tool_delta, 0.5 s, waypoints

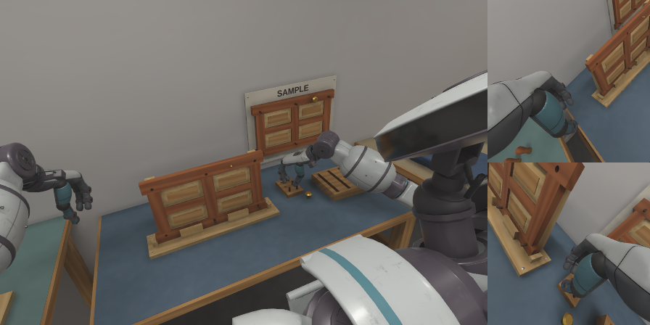R 146 693 1013, -9 99 10, -77 -14 62, 24, tips 21 36 153, 34 80 154, 9 80 154. L -514 475 618, 0 100 0, 8 0 -100, 37, tips 22 -29 153, 33 -86 155, 9 -86 155. Base. Camera 1610, -4 50 87, 100 9 0

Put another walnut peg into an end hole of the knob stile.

R451517541507512513500t500500500i500500500m500500500 L500500500500500500501t500501500i500499500m500500500 B500500500
